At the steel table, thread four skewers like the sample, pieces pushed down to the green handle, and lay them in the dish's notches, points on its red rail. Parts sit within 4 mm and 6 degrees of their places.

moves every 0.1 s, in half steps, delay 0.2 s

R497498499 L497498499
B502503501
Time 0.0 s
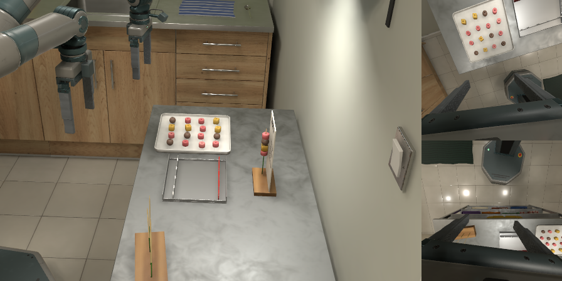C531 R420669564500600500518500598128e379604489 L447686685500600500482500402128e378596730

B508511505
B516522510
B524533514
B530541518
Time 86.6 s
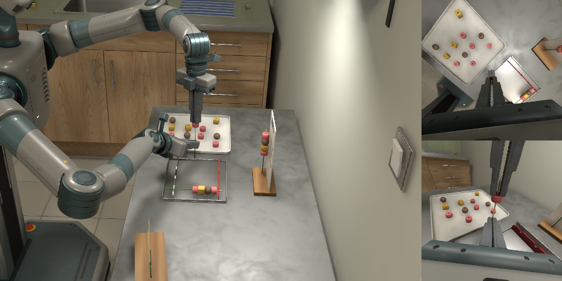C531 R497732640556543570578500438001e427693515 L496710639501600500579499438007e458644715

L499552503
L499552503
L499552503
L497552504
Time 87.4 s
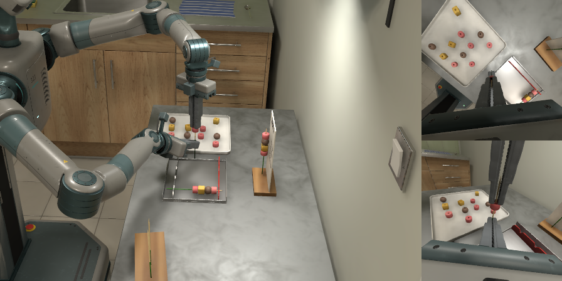C531 R497732640556543570578500438001e427693515 L496715639501600500578499438007e459647716

L499552503
L497550504
L497546504
L497542504
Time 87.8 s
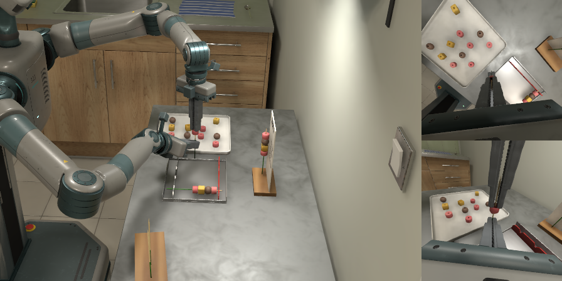C531 R497732640556543570578500438001e427693515 L496717639501600500578499438007e459648716

hold
hold
hold
hold
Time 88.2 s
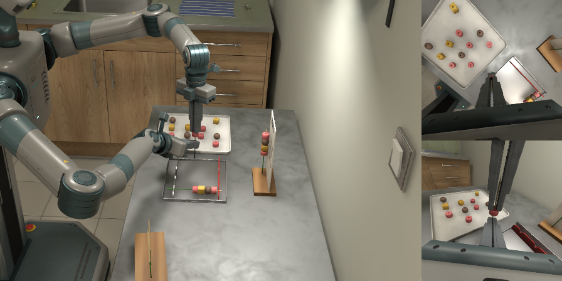C531 R497732640556543570578500438001e427693515 L496719639500600500579500438007e460649716

hold
hold
L499530503
L499534503
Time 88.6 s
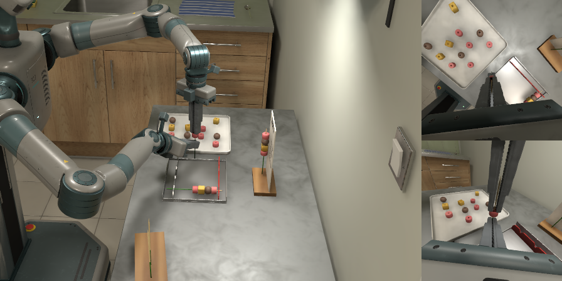C531 R497732640556543570578500438001e427693515 L496720639500600500578500438007e460650716

L499538503
L497540504
hold
L497536504
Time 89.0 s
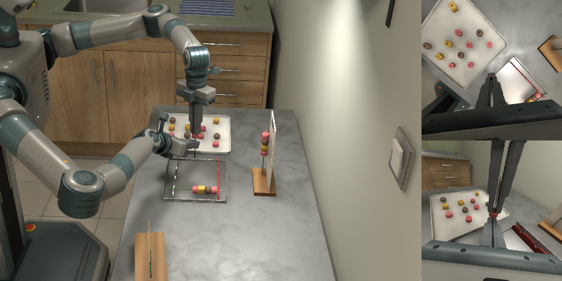C531 R497732640556543570578500438001e427693515 L496721639500600500578500438007e460650716

L499534503
L499528503
L499508503
L497488504e497490499
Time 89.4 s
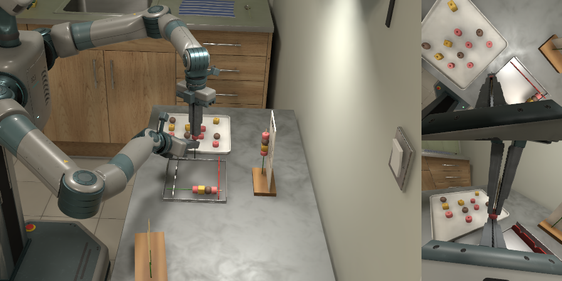C531 R497732640556543570578500438001e427693515 L496722639500600500579500438007e460651716

L497484504
hold
hold
hold
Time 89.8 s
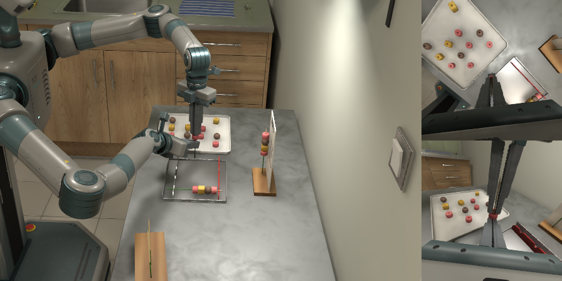C531 R497732640556544571578500438001e427693515 L496721639500600500578500438007e460650716

hold
hold
L515496521498500501521
L530496546498502501500
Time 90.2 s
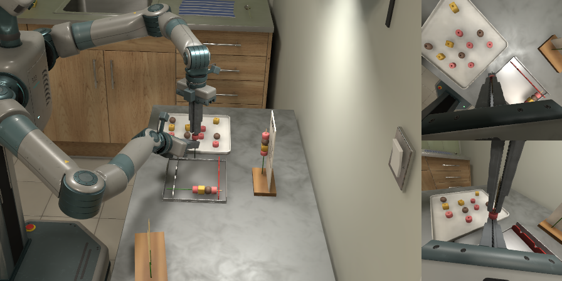C531 R497732640556544571578500438001e427693515 L496720639500600500578500438007e460649716

L530504577500510500500
L516516597500522500500
L493528611499534498500e490520599
L474534616500542500500e481518613
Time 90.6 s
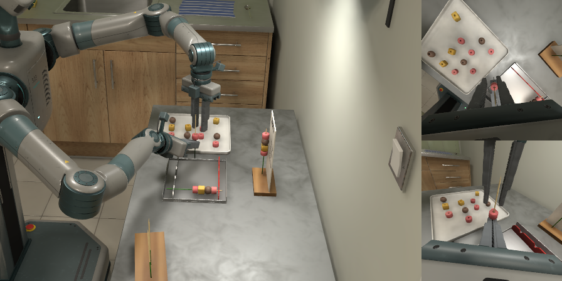C531 R497732640556544571578500438001e427693515 L500720646499600500577500436028e459650720

L462540620500546500500
L458542620500548500500
L459542619500548500500
L459540615501546502500
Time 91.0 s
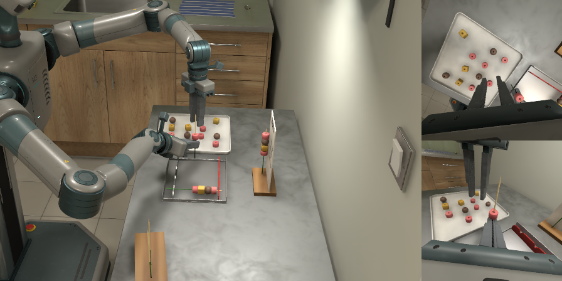C531 R497732640556544570578500438001e427693515 L497725663500600500562500422028e456652738

L465532596501538502500
L472526573501528502500e473514561
L483514542500518500500e485508532
L492506520
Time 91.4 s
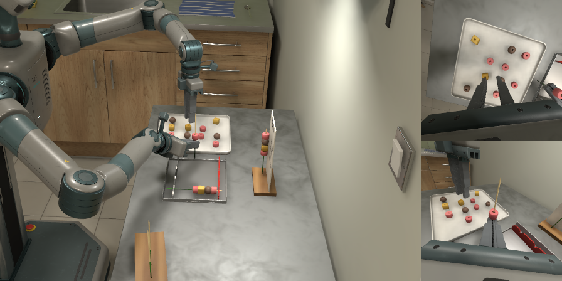C531 R497732640556544570578500438001e427693515 L490732683500600499538499407028e450658757

hold
hold
hold
L499522503501500502500
L501546502503502501500
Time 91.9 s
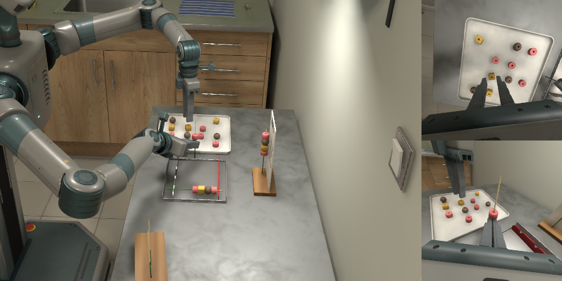C531 R497732640556544570578500438001e427693515 L488734687500600499532499405028e448658762

L501564502
L500562500
L498542501
hold
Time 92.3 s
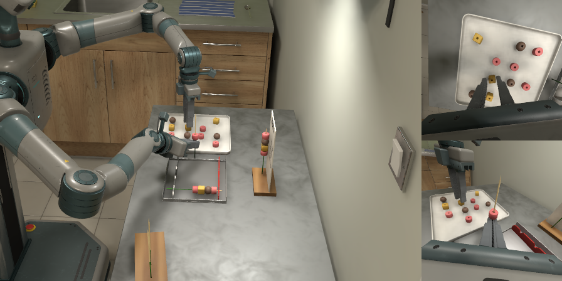C531 R497732640556544570578500438001e427693515 L489741687499600501531501405028e448662761

L498506501
hold
hold
hold
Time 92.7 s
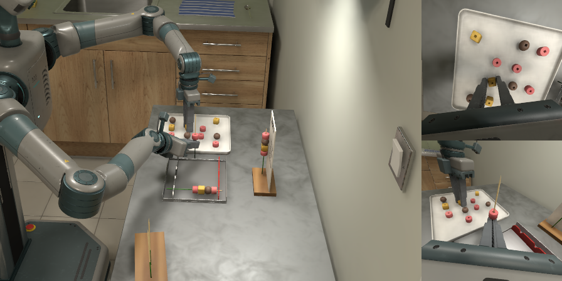C531 R497732640556544570578500438001e427693515 L489745687499600501531501405028e449665761

L498498501500500500497
hold
L498498501500500500497
hold
L500498500500500500497
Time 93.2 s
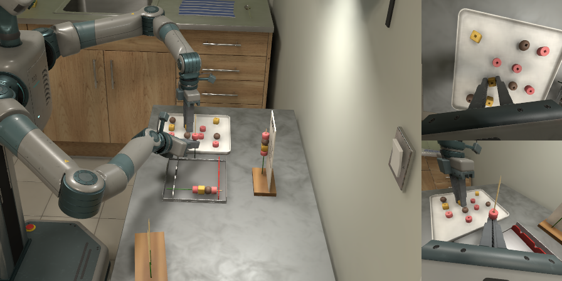C531 R497732640556544570578500438001e427693515 L489745687499600501531501405022e449665761

hold
hold
L497500499
hold
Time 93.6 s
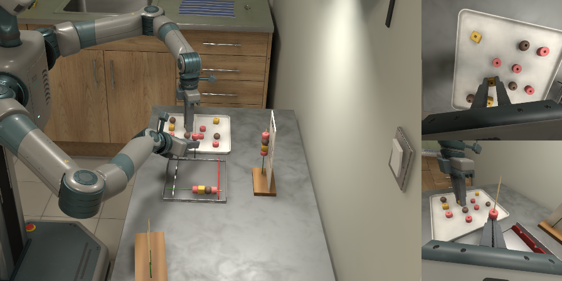C531 R497732640556544570578500438001e427693515 L489745687499600501531501405019e449665761

hold
L498484501500496500500
L499458498500490500500e497474499
L503424487499482498500e501458488
L505400470499474498500e506444472
L509390446500470500500e515440450
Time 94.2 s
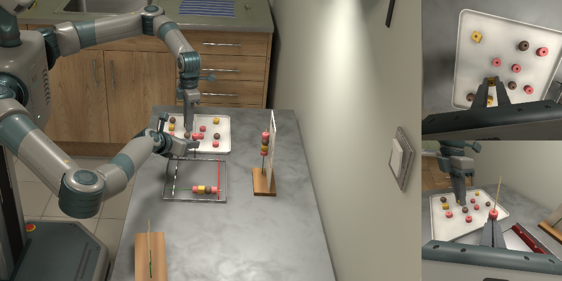C531 R497732641556544570578500438001e427693515 L489743687499600501533501406019e449664761

L513392424500468500500e522438428
L516398407500466500500
L518404402500466500500
L518406399500466500500
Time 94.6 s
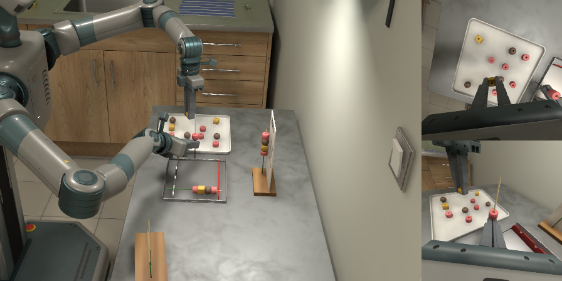C531 R497732641556544570578500438001e427693515 L490726680500600500547500412019e450654755

L518406399500468500500
L517412397500468500500
L519422396499468498500e510456387
L518438402499472498500e506464392
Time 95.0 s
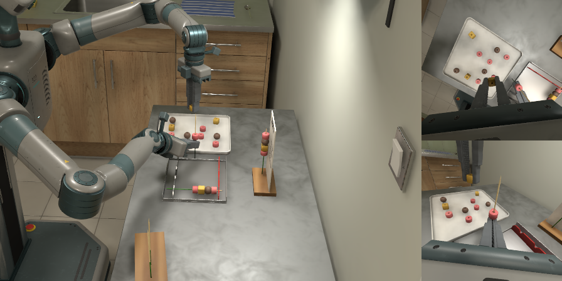C531 R497732640556543571578500438001e427693515 L493712665499600500562501421019e454645738

L516460411499476498500e506478401
L511478434499482498500e503490427
L505490462
hold
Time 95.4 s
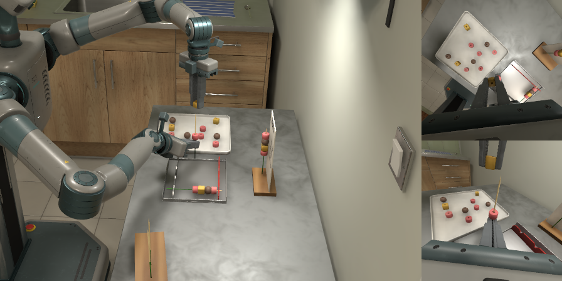C531 R497732640556543571578500438001e427693515 L497699646499600501576501435019e456638721

hold
hold
L493500495
L487502487
